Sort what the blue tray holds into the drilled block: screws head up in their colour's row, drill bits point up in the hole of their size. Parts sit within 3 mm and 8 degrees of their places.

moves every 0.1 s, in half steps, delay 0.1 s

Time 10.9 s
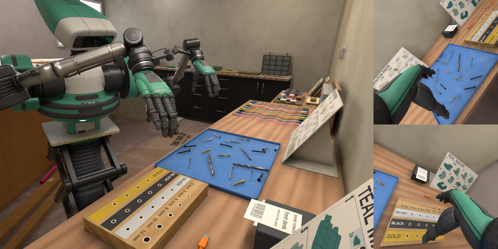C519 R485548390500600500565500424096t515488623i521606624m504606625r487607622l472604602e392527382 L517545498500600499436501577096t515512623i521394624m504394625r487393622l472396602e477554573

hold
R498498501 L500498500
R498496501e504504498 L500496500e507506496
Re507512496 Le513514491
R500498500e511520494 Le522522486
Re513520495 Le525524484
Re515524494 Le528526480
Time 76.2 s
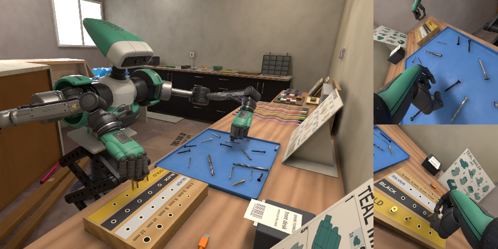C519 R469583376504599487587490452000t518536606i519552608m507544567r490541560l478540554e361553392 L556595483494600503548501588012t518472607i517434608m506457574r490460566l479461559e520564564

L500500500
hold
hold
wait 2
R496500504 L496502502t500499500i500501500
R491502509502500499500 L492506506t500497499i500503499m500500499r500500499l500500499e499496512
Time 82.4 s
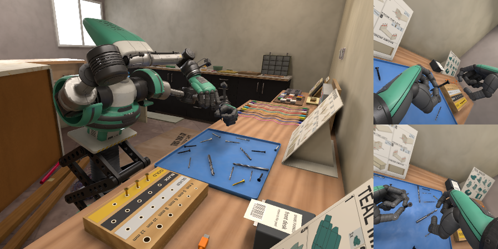C519 R523556464512599502561494421012t517528606i518566607m507544574r490540566l478539560e444515417 L536565474436511424423502564000t518462606i519446608m506456564r490458557l479459552e504570598

R505496506502500499500
L499500498
hold
hold
hold
R505502506497500499500
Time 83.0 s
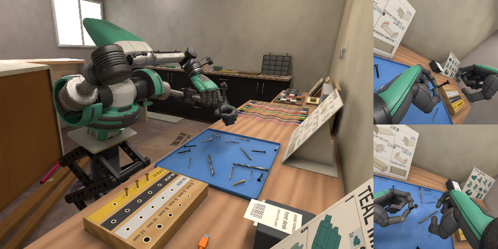C519 R525556465512599503561495421012t517528606i518566607m507544574r490540566l478539560e446514420 L535565474436509423423500564000t518462606i519446608m506456564r490458557l479459552e503571598

R512504514496500500500
R521510525494500501500
R529512532495500503500
R535516534495500503500
R534516532
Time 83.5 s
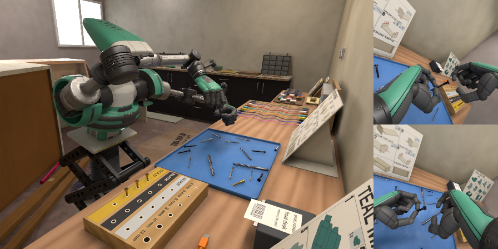C519 R529558470511599499561493421012t517528606i518566607m507544574r490540566l478539560e450515426 L535565474436509423423500564000t518462606i519446608m506456564r490458557l479459552e503571598

R530514525497500499500
R522510518
R513506509
hold
R500500500 Lt500498500i500505497
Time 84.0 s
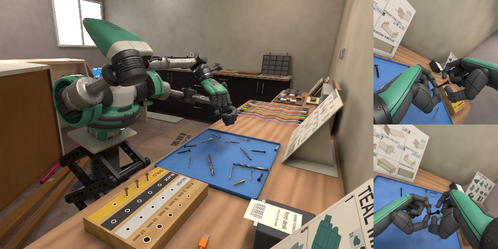C519 R535561475511599498561491421012t517528606i518566607m507544574r490540566l478539560e455517434 L535565474436509423423500564000t518462606i519446608m506456564r490458557l479459552e503571598

hold
hold
R500500500
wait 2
Rt500505500i500495500
hold
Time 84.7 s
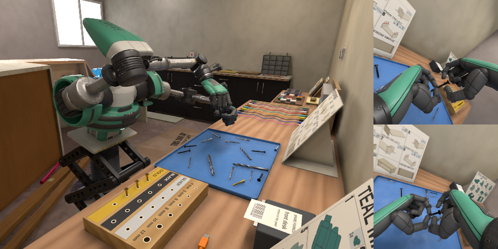C519 R535561475511599498561491421012t517528606i518566607m507544574r490540566l478539560e455517434 L535565474436509423423500564000t518463607i519447608m506456564r490458557l479459552e503571598

hold
Rt500502500i500495500
Ri501495500
Rt500502500
Rt500503500i501495500
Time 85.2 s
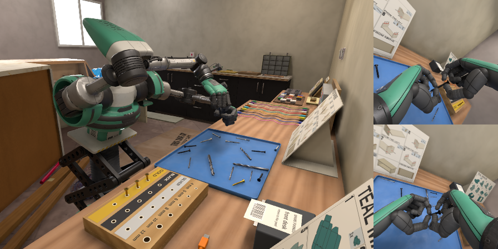C519 R535561475511599498561491421003t517533607i518559608m507544574r490540566l478539560e455517434 L535565474436509423423500564000t518463607i519447608m506456564r490458557l479459552e503571598

Rt500503500i500495501
Rt500503500i500495500
Rt500503500i500496500
Rt500503499
Rt500500498i500498498
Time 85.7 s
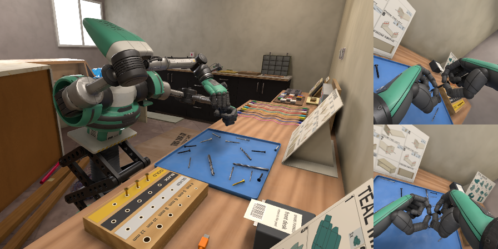C519 R535561475511599498561491421000t517536607i519553609m507544574r490540566l478539560e455517434 L535565474436509423423500564000t518463607i519447608m506456564r490458557l479459552e503571598

Rt501502497i501496497m500500497r500500497l501500497
Rt501502498
Rt501504499i501496498m500500497r500500497
Rt500503499m500500497r500500497l500500498
Ri500497499m500500497
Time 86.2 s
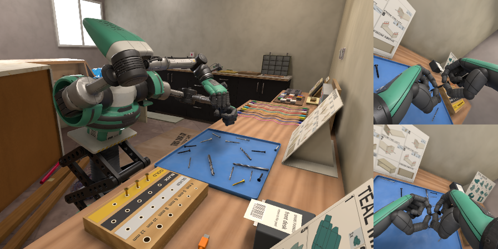C519 R535561475511599498561491421000t518536606i519552608m507544571r490540563l479539557e455517434 L535565474436509423423500564000t517463607i519447608m506456564r490458557l479459552e503571598

Rr500501498l500501498
hold
hold
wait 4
Rt500501499i500498499
Rt499500500i500499500
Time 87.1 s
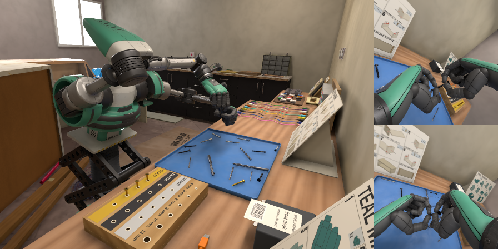C519 R535561475511599498561491421000t517536606i519552608m507544568r490541561l479540555e455517434 L535565474436509423423500564000t517463607i519447608m506456564r490458557l479459552e503571598

Rt500499500i500501500
Rt500498500i500502500
Rt501497500i500503500
Rt500496500i499504500
Rt500496500i499508500m500500502r500500502l500500502
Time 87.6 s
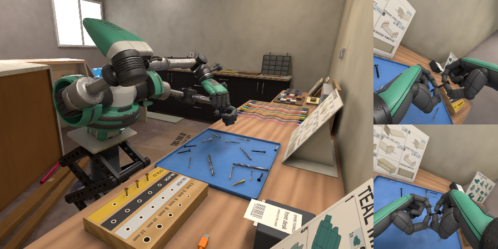C519 R535561475511599498561491421001t517533606i519554608m507544568r490541561l479540555e455517434 L535565474436509423423500564000t517463607i519447608m506456564r490458557l479459552e503571598

Rt500499500l500499503
Rt500501500m499501503l500499504
Ri500501499m499500504r500500502
Rm500500502
Rm500500502r499500502
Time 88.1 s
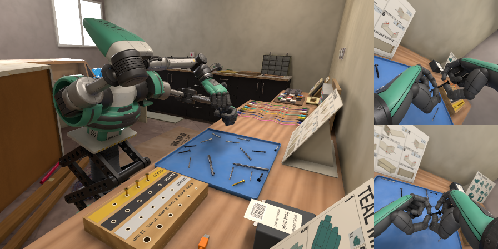C519 R535561475511599498561491421006t517532606i518562608m506544572r490541563l479539559e455517434 L535565474436509423423500564000t517463607i519447608m506456564r490458557l479459552e503571598

Rm500500502r499500502l500500501
hold
Rr500499501
R497500499
R495500498
hold
R497500499
hold
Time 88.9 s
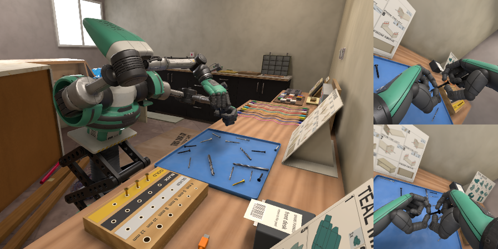C519 R535561475511599498561491421005t517532606i518561608m506544574r490540566l478539560e455517433 L535565474436509423423500564000t517463607i519447608m506456564r490458557l479459552e503571598

hold
Rt500505500i500495500
R497500499
hold
Ri501495500
R500500500i501495500
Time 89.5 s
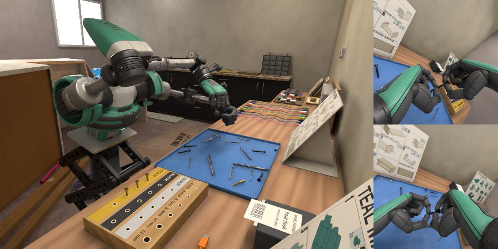C519 R534561474511599498561491421000t517537606i518557608m506544574r490540566l478539560e455517433 L535565474436509423423500564000t517463607i519447608m506456564r490458557l479459552e503571598

Rt500501500
Rt500499499i500499499m500500499l501500499
Rt501501498m500500497r500501498l501500497
Rt501503498i500497498r500500497
Rm500500497r500500497
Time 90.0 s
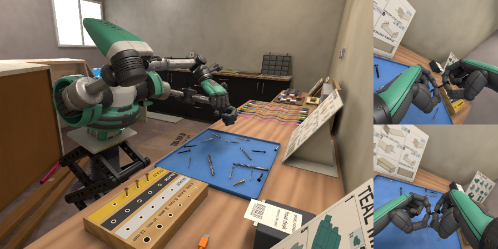C519 R535561474511599498561491421000t518536606i519555608m506544573r490540565l479539558e455517433 L535565474436509423423500564000t517463607i519447608m506456564r490458557l479459552e503571598

Rm500500497r500500497l500500498
Rm500500497l500501498
Rm500500497r500501498l500501498
Rt500503499m500500497r500501498l500501498
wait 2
Lt500498499i500502498
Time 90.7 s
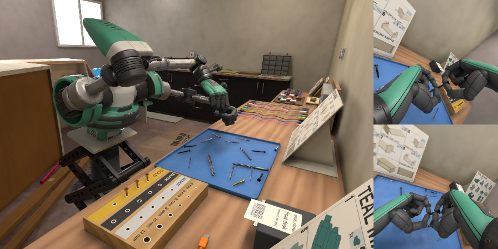C519 R535561474511599498561491421000t518537606i519554608m506544567r490541560l478541554e455517433 L535565474436509423423500564000t517463607i519447608m506456564r490458557l479459552e503571598

Lt500500499i500500501
Lt500501500i500499500e499506498
Lt500502500i500498500
Lt500503500i500497499
Lt500504500i499497500
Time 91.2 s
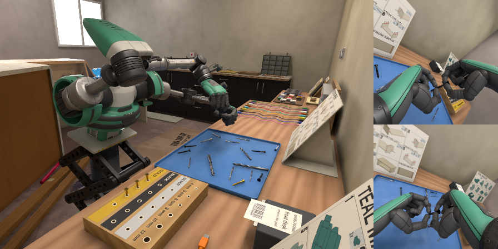C519 R535561474511599498561491421000t518537606i519554608m506544567r490541560l478541554e455517433 L535565474436509423423500564000t517464607i519446608m506456564r490458557l479459552e503572598

Lt500508500i499490500m500501504r500500502l500501502
Lt500507501i499490500m500500506r500500504l500500503
Lt500504500m500500506l500501503
Lm500500506r500500504
R498498496 L502498504r500500502l500500502
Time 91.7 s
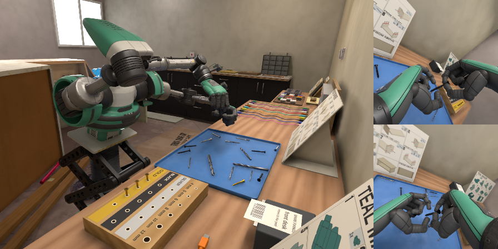C519 R535561474511599498561491421000t518537606i519554608m506544567r490541560l478541554e455517433 L535565474436509423423500564011t517472607i518435608m506456569r490458561l478459555e503572598

R495498494 L507498510m500500503r500500502l500500502
R491496491e491492491 L512498514r500500502e495506503
R488496488e489490487 L514498520l500500502e493510504
R485498478e486492480 L517498516502500499500r500501501e497512499
R479504461499502503500 L520502508503502496500r500501501l501500501e503514492
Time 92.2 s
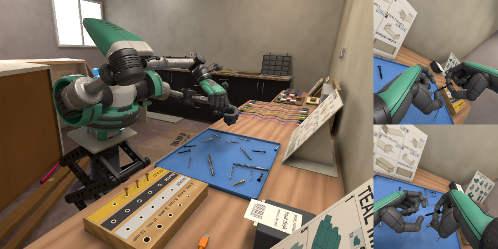C519 R533561473511599498561491421000t518537606i519554608m506544567r490541560l478541554e453516431 L537565477437509423423500564012t517472606i518434608m506456574r490458564l478460558e502573599

R468510440497504504500 L521512483505504493500
R455514413497506504500 L520522454508508485500r500501501
R443520390496508504500 L519534426516514479500l500501501
R434524372496510506500e431508411 L520542405523518471500r500501501
R431526365496512509500e419508413 L521544394531522464500
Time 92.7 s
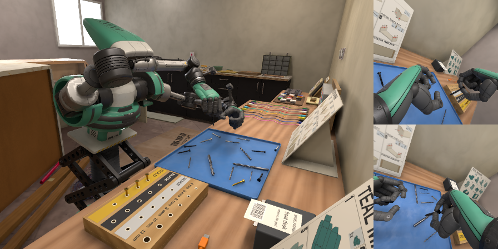C519 R524564456509599495558491419000t518537606i519554608m506544567r490541560l478541554e445517417 L542569471434520428427503568012t517472606i518434608m506456574r490459566l479460559e507578589

R429526361495512507500e413514418 L519544395536524460500
R429526361495512507500e406520424 L517538400539522458500
R427526362495512507500e403528430 L516536407540520455500
R428524364495510507500e404530443 L515532412541518453500
R429526366495510507500e404534451 L511532419541516453500
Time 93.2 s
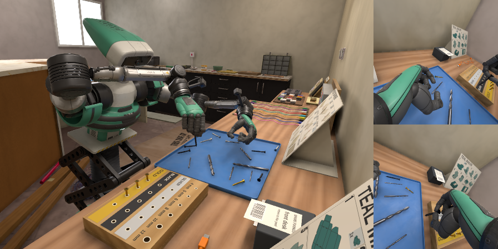C519 R507570421503600491550491414000t518537606i519554608m506544567r490541560l478541554e423521397 L547581446435560453443502582012t517472606i518434608m506456574r490460566l478461560e519572558

R436524376496510506500e412534463 L511530423540514451500
R446522395496510506500e427530474 L510528426539512449500
R460520424 L507528429538508450500
R474518453497504504500 L506528432534506452500
R486518476 L505524442530504456500
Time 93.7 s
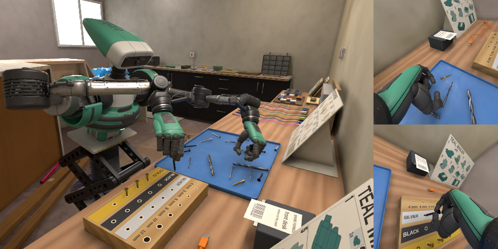C519 R492576393498599488544490411000t518537606i519554608m506544567r490541560l478541554e402529388 L551590428463592486453494588012t517472606i518434608m506456574r490460566l478461560e518558530

R496520491 L504518453524502463500
R499518498 L503512470515500472500
R501514502 L501506484508500485500
L502504495503500492500
R501502502
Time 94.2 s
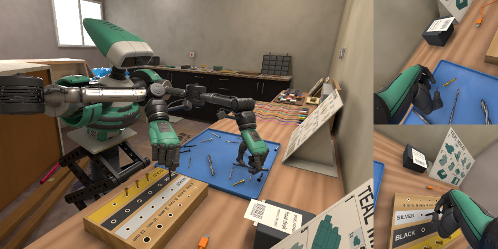C519 R490581389497599488543490410000t518537606i519554608m506544567r490541560l478541554e400532387 L552595418489599504452491587012t517472606i518434608m506456574r490460566l478461560e511552514

R500500500
hold
hold
hold
R494500505499500503500 L491502496t500499500
R489502510498500505500 L483506488t500497499i500503499m500500499r500500498l501500499
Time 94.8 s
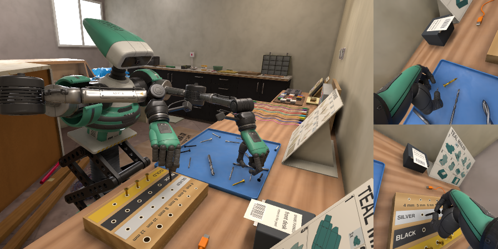C519 R490582389496599488543490410000t518537606i519554608m506544567r490541560l478541554e400532387 L553595418490599504452491587012t517472606i518434608m506456574r490460566l478461560e510552513

R481504516497500508500 L472514480t500498500i500502500m500500501r500499500l501500500
R478506518498500510500 L467522474499500503500i500501500m500500501r500499500
R476508519499500512500 L464528473t500497499i500503499m500500498r500500498l500500498
R480508514500500509500 L468530476t500501500i500501500m499500500r500501500l500500501
R486510512499500507500 L476532483t500499499i500503499m500500499r500500499l500500499e491508491
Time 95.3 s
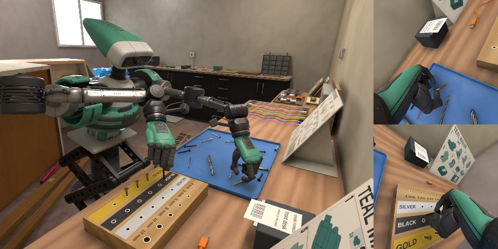C519 R485583393489598486544492411000t518537606i519554608m506544567r490541560l478541554e401532387 L545600413489599504452491587007t517468606i518437607m506456573r490460565l479461559e509554511

R490510507 L487532491t500501501i500500501m500500502r500500502l500500501
R494510501 L494522496t500499500i500501500m500500501r500499500
R496512496 L497516499t500500501i500500501r500500501
R496512493 L500510500
R497512495 L498508501
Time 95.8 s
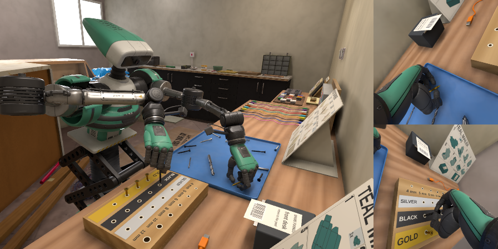C519 R483586394487598486544493411000t518537606i519554608m506544567r490541560l478541554e401532387 L543605411489599504452492587006t517469606i518438606m506457574r490460566l479461559e507556509

R499514498 L498508501i499498502
R500516500
hold
Li499497503
hold
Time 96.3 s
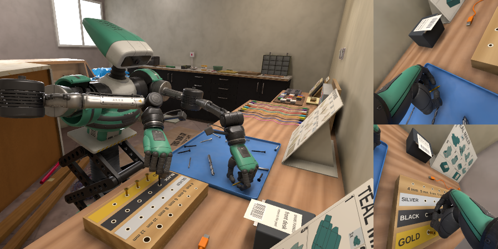C519 R483589393487598486544493411000t518537606i519554608m506544567r490541560l478541554e400534386 L543605411489599503452492587006t517469607i518438606m506457574r490460566l479461559e507557510

hold
Li499496504
R502502499i501496498r500501499 Lt500497500i499500503
R502506499m500500499l500500499 Lt500495500i500503502
R502512499r500501498 Li500504501
R500518500m500501498 Li500505501
R500522500l501501499e505500502 Lt500498500i500504501
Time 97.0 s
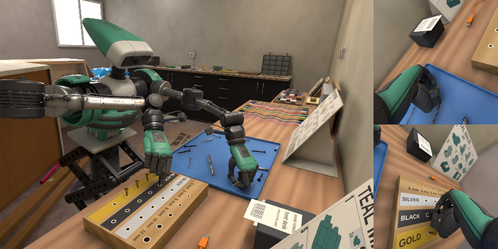C519 R483590393487598486544493411000t518537606i519553608m506544566r490542558l478541553e401534386 L543605410489599503452492587000t517464607i518442607m506457574r490460566l479461559e507557509

R500522500 Li500504501
R500516500 Lt500498500i500504501
R500508500 Lt500503500i500503501
Lt501501499i500499500
R500504500 Lt501498498i500501499m500500497r500500497l500500498
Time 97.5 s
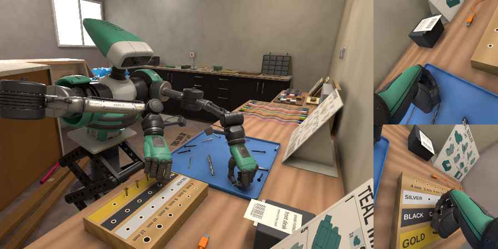C519 R483594393487598486544493411000t517537606i519553607m506545564r490542558l479541552e401534386 L543605410489599503452492587000t517464607i519447607m506457574r490460566l479461559e507557509

Ll501500497
R500504500501500502500 Lt500497499i500502500m500500497r500500497
Lm500500497r500500497l501499497
Lm500500497r500500497
Rt501502500i500498499 L501502502m500500497r500500497l500500498
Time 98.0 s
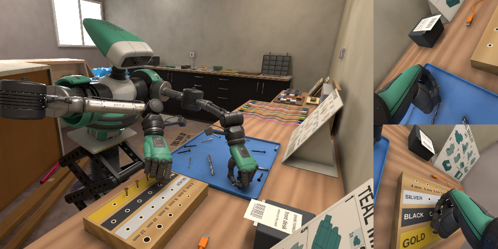C519 R483594393487598486544493411000t517537606i519553607m506545564r490542558l479541552e401534386 L543606410489599503452492587000t518463606i519447606m506457570r490460562l479460556e508557509

Rt500500501i500499500 L501498502t500497499m500500497r500499497l500500498
Rt500499500i500501500 L501490502m500500497
R500502500t500498500i500502500 L501480502i500503499l500499498
R500496500t500497500i500503500 L499472503500502500500i501504498m500499498r499499499
R500488500t500497500i500503500 L498468505498506501500l500499499
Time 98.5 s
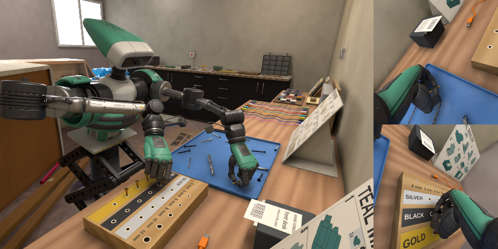C519 R483594393486598486544493411000t517535606i519555607m506545564r490542558l479541552e401534386 L543603411489599504452491587000t518462606i519446607m506456566r490459558l479460553e508556510

R500480500t500492500i499510500m500499504r500499502l500499502 L498468514497516504500r499499499
R501476502m500499506r500497504l500498503 L500468527496528509500r500499499
R507474510502494499500t500496500i498507500m500499507l501498503 L499468543492542511500
R518472522502486499500m500500505r500499505l501498503 L497468557483556511500
R533470539504472498500m500500504l501499503 L496464569474564506500e536522578
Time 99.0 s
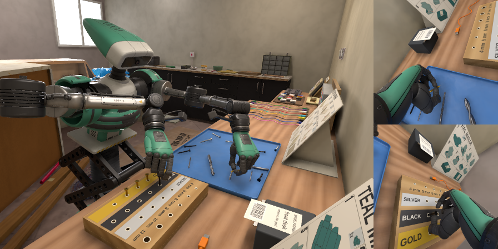C519 R484589394487598486546494412011t517528606i518565607m506544571r490539561l479539555e401533386 L542595417485599503473494596000t518462606i519447607m506456565r490458557l478459552e511555515

R551466557507460496500r500501504l500500502 L494460574465566502500e535528588
R564462571511450495500r500500502l500500502 L492458578459562494500
R573462580511442495500r500500502 L491462580454558487500
R579458583512438492500e532484511 L492460582450552480500
R579458588512438492500l500500501e538482514 L492460582448546472500
